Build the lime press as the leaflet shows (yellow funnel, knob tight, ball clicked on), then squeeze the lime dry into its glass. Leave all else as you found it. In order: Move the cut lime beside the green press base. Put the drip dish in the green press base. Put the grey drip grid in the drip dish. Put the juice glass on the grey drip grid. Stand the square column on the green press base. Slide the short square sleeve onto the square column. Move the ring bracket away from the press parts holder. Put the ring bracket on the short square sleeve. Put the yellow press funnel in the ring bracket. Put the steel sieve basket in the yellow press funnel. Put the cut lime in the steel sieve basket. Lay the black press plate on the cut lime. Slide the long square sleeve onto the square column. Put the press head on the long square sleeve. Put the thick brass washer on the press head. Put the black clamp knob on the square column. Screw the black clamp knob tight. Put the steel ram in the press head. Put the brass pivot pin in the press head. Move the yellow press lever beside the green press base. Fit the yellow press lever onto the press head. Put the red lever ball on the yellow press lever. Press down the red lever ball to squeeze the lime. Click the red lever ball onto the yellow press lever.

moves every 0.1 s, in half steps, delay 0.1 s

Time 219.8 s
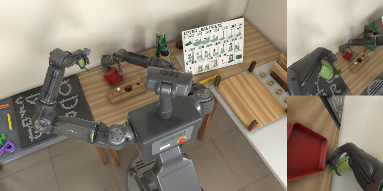C556 R431819530495587548401500490030t515520625i524565626m506565626r490540566l479539559e525766478 L426723448525597504516500401035t516479625i521428625m505428625r487428622l473425609e388733382

Rt502525493i499491496m500492496r500500497
Rt502525493i498489497m500490496l501500497
Ri498487496m500488495r500500497
R503492497r500500497l501501498
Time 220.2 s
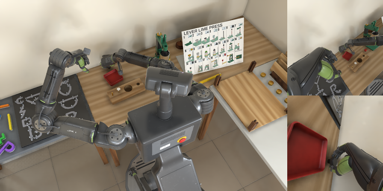C556 R431819530495587548401500490027t516524624i524566626m506566625r490540563l479539557e525766478 L426723448525597504516500401035t516479625i521428625m505428625r487428622l473425609e388733382

R503468497m499488496l501501498
R510440500r500500497l500500498e514466517
R536426504500496500500l500500498
R563426508500492500500
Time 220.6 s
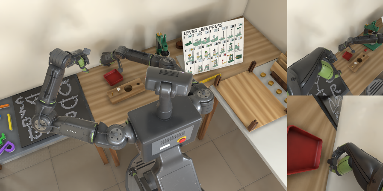C556 R433811530495587549401500489027t516523624i524565625m506565625r490540560l479540554e527762480 L426723448525597504516500401035t516479625i521428625m505428625r487428622l473425609e388733382

R581430512500490500500r500501498l500501498
R587432512500488502500
R591434511500488500500
R591432511500488500500r499501499l500501499
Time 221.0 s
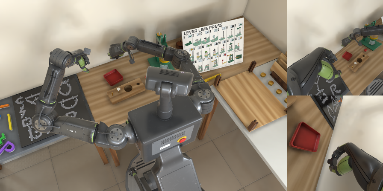C556 R450796533490587549402500481027t516523624i524565625m506565625r490541557l479541552e545757488 L426723448525597504516500401035t516479625i521428625m505428625r487428622l473425609e388733382

R587432512500488500500e578476510
R589432512500488500500e574474507
R589432512500488500500r500501499e570478502
R589436512500488500500e564480499
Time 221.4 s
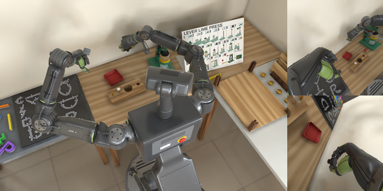C556 R468782536486586548404500473027t516523625i524565625m506565625r490542557l478542551e563752491 L426723448525597504516500401035t516479625i521428625m505428625r487428622l473425609e388733381

R590432514500486500500e559478496
R590434514500488500500e556482493
R589432512500488500500e551478490
R589432512500488500500
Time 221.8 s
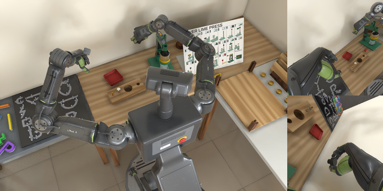C556 R488767539481586547407500464027t516523625i524565625m506565625r490542556l478542551e577748490 L426723448525597504516500401035t516479625i521428625m505428625r487428622l473425609e388733382

R587434512500488500500
R587434512502488500500
R585436511502488500500
R577446511500490500500
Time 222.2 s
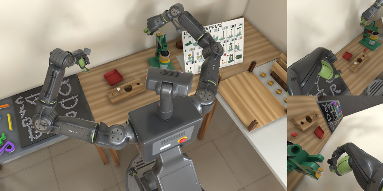C556 R507753542477586546411500455027t516523625i524565625m506565625r490542556l478542551e587743488 L426723448525597504516500401035t516479625i521428625m505428625r487428622l473425609e388733382

R553476508500494500500
R530506503500496500500
R512512499
hold
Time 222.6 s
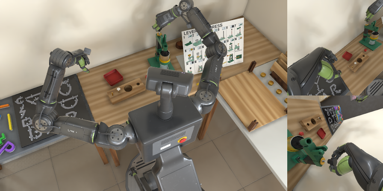C556 R517750544474586545413499451027t516523625i524565625m506565625r490542556l478542551e590741487 L426723448525597504516500401035t516479625i521428625m505428625r487428622l473425609e388733382

hold
R500498498
hold
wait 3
R499498496
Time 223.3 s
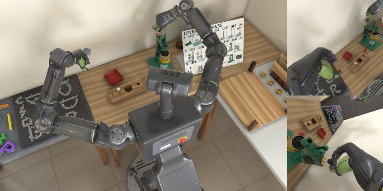C556 R516750544474586545413499451027t516523625i524565625m506565625r490542556l478542551e591742487 L426723448525597504516500401035t516479625i521428625m505428625r487428622l473425609e388733382

hold
R500498498
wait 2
R503506497499500496500
R504516499501500494500e502496500
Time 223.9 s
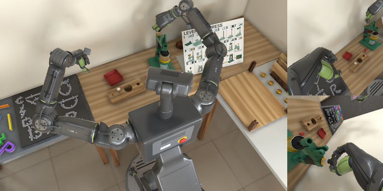C556 R516750543474586545413499451027t516523625i524565625m506565625r490542556l478542551e591742487 L426723448525597504516500401035t516479625i521428625m505428625r487428622l473425609e388733382

R502518500
R501514498500500498500
R501514498
R501510498t500524493i498488497r500501500
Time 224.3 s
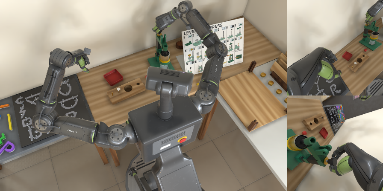C556 R517754544477586545413502451027t516523625i524565625m506565625r490542556l478542551e591742486 L426723448525597504516500401035t516479625i521428625m505428625r487428622l473425609e388733382

R501504498
R501500498
hold
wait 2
R500500498500510500500t502528491i498486495m500486494
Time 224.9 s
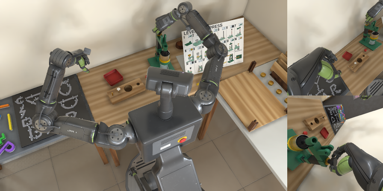C556 R517756543477587545413502451027t515523624i524565626m505565625r490543556l478542551e592743486 L426723448525597504516500401035t516479625i521428625m505428625r487428622l473425609e388733382

R500500498500524500500t502529490
R498500499500552500500
R496500499500580500500
R494500501500590500500
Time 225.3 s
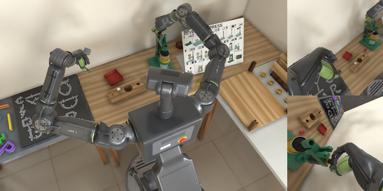C556 R517756544487587548405502470026t514524624i524564625m506565625r490543556l478542551e595743485 L426723448525597504516500401035t516479625i521428625m505428625r487428622l473425609e388733382

R494500501499592502500
R495500503499596502500
R493500506498602500500
R496500507500610500500
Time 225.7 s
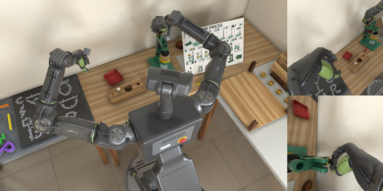C556 R516756544520587545408502538026t515524624i524565625m506566625r490543556l478542551e593739486 L426723448525597504516500401035t516479625i521428625m505428625r487428622l473425609e388733382

R496500509500612500500
R498500511498612499500
R500500510498608499500
R502500508500600498500
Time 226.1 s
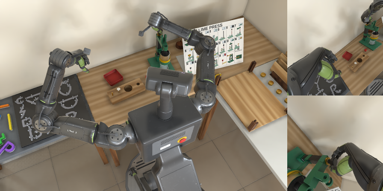C556 R516756545546587515465503594026t515524624i524564625m506565625r490543556l478542551e572733490 L426723448525597504516500401035t516479625i521428625m505428625r487428622l473425609e388733382

R503500503500578500500e405480488
R504500501498556500500
R504500501498546500500
R504500501498544499500
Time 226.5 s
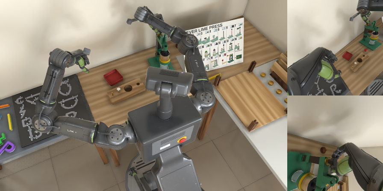C556 R516756546547587486525503597026t514524624i524564625m506565625r490543556l478542551e550729488 L426723448525597504516500401035t516479625i521428625m505428625r487428622l473425609e388733382

R504500501498540499500
R502500500500526500500
R501500498t504529491
hold
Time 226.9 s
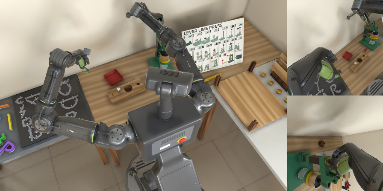C556 R516756546541587473551503586026t514524624i524564625m506565625r490543556l478542551e535728483 L426723448525597504516500401035t516479625i521428625m505428625r487428622l473425609e388733382

hold
Rt503524493i498489497m500489496
R503500497500496502500t501509498i499496499m500496499
R503500495500494502500t500499500i500501500m500501500
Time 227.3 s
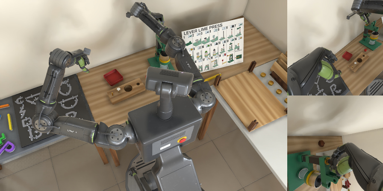C556 R516756546541587473551502586026t515524624i524564625m506565625r490543556l478542551e535728483 L426723448525597504516500401035t516479625i521428625m505428625r487428622l473425609e388733382

R503500497499492502500t500497500i500503500m500503500e520494506
R501498496501478506500t500495500i500504500m500505500
R503494495504462509500t500493500i500510500m500509500r500498504l500500502
R506494492503456512500t500496500r500499503l501498505
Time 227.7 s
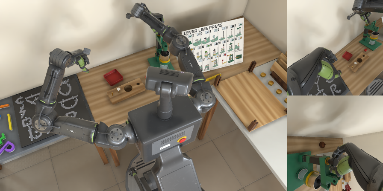C556 R515756546542588478542503590033t515520624i524567625m506569625r490543556l478542551e543727486 L426723448525597504516500401035t516479625i521428625m505428625r487428622l473425609e388733382

R506494492503456512500t500499500r500497504l500499503
R504494493503448514500m501501500r500499505l501498505e584504509
R504492493502424518500t500501500
R506490492498402525500t500501500r500500504
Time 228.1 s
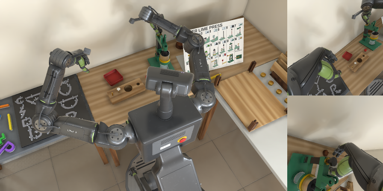C556 R516755546539592495507502600044t515517624i524576625m506576625r490540561l478540556e562729489 L426723448525597504516500401035t516479625i521428625m505428625r487428622l473425609e388733381

R510494491492394527500l500500502
R511496493489394525500r500500502
R508498498485394522500l500500501
R506498501481398517500
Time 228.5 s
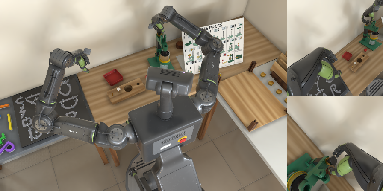C556 R517754545517598512435502576043t515518624i524576625m507576625r490540565l479539559e586736488 L426723448525597504516500401035t516479625i521428625m505428625r487428622l473425609e388733381

R502500501482410512500
R500502500483422508500
R500502498485434506500
R501498498493462504500
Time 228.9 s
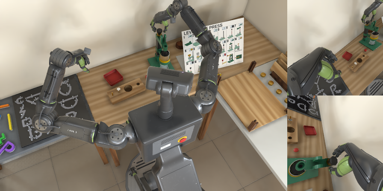C556 R517755545501600504402500518043t515518624i524576625m507576625r490540566l479539560e582739489 L426723448525597504516500401035t516479625i521428625m505428625r487428622l473425609e388733382

hold
hold
hold
hold
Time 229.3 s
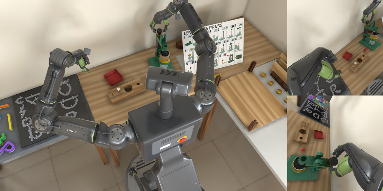C556 R517755544499600500400499501043t515518624i524576625m507576625r490540566l479539560e577738490 L426723448525597504516500401035t516479625i521428625m505428625r487428622l473425609e388733381

R500500498
hold
hold
R500498498500502500500t500505500i500495500m500495500
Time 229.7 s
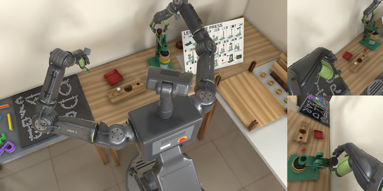C556 R517755544499600500400499501043t515518624i524576625m507576625r490540566l479539560e577738490 L426723448525597504516500401035t516479625i521428625m505428625r487428622l473425609e388733381

R500498500500504500500
R500498500t500505500i500495500m500495500
R500498498500502500500t500504500i500495500m500495500
R500496498500502500500t500504500i500495500m500495500
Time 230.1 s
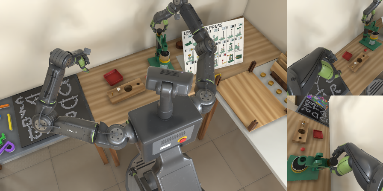C556 R516755545499600500400499503034t515522624i524571625m507571625r490540566l479539560e577738490 L426723448525597504516500401035t516479625i521428625m505428625r487428622l473425609e388733381

R501498498500504500500t500499500i500495500m500495500e506494499
R501498498500506500500i500495500m499500500
R501498498500514500500t501511498i499496499m499496499r500500499l500500499
R503498497500548500500t502524494i499492498m499491497r500500497l500500497
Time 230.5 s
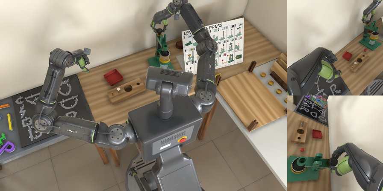C556 R516755545499600500400499506031t515521625i524567626m506567626r490540566l479539560e578737490 L426723448525597504516500401035t516479625i521428625m505428625r487428622l473425609e388733381

R504498499498584500500t503524493i499492497m500491496l501500497
R501498498499598502500t503519495i499492498m500492497r500500497
R500498498499600502500t503521494i498490497m500490496r500500497l501501498
R500498498499602502500t503523493i498488496m500489495l501500498e505480497
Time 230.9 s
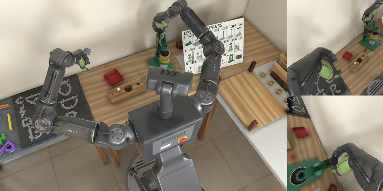C556 R517755545500600500417500556027t514525624i524567625m506567625r490540563l479539557e588739487 L426723448525597504516500401035t516479625i521428625m505428625r487428622l473425609e388733381

R500498498498606500500t504526492i498487496m500488495r500500497l500500498
R500498498498608500500t504527491i498486496m500487495r500500497l500500498
R500498498499610502500l500500498
R500498498498612500500r500501498l500501498e418470511
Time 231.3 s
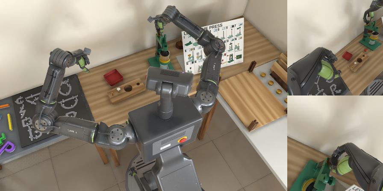C556 R517755545500600500481500598026t514525624i524567625m506566625r490540559l479540554e585735488 L426723448525597504516500401035t516479625i521428625m505428625r487428622l473425609e388733382

R498498499498612500500e407462506
R498500499498612500500e400446495
R498500499496612501500t505527491r499501499l500501499e387438484
R500498498498586500500e404458484
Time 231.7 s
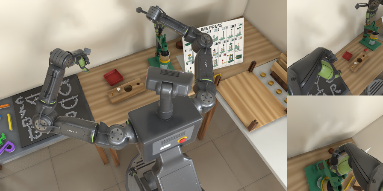C556 R516755545499600501561500579026t514525624i524566625m506567625r491541558l479541552e567726488 L426723448525597504516500401035t516479625i521428625m505428625r487428622l473425609e388733382

R500498498498542500500
R501498498498512500500r500501499
hold
hold
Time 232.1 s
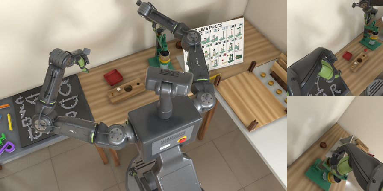C556 R516755545500600501587500549026t514525624i524567625m506567625r490542557l478541552e555721486 L426723448525597504516500401035t516479625i521428625m505428625r487428622l473425609e388733382

R501498498499498502500t505525492i498487496m499489496r500501499
R500498498499496502500t502511497i499494498m500495498e503492497
R500498500500494500500t500499500i500501500m500501500r500499500e503488495
R502496500500488500500t500497500i500503500m501503500r500499500e509486496
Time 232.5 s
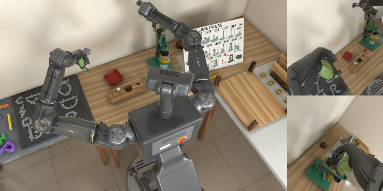C556 R516755545499600500587501550027t515525624i524567625m506567625r490543556l478541551e555720486 L426723448525597504516500401035t516479625i521428625m505428625r487428622l473425609e388733382

R501494498500456500500t500496500i500504500m500504500e546476495
R501494498500422500500t500493500i500508500m500508500r500500503l500499502
R503494497500406502500t500495500i500506500m500508500r500499504l501497503e598494495
R506494499502404501500m500505500r500499507l500498505
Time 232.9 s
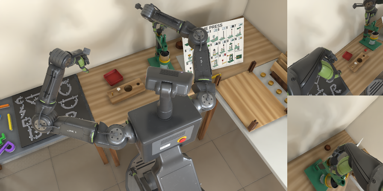C556 R516755545500600500566500575037t515520624i524572625m506572625r490542557l478541552e565716485 L426723448525597504516500401035t516479625i521428625m505428625r487428622l473425609e388733381

R503494497502404500500m500501500
R501496498502404500500r500500504l500500503
R502498500500404500500m500499500
R504498499500404500500r500500502l501500502
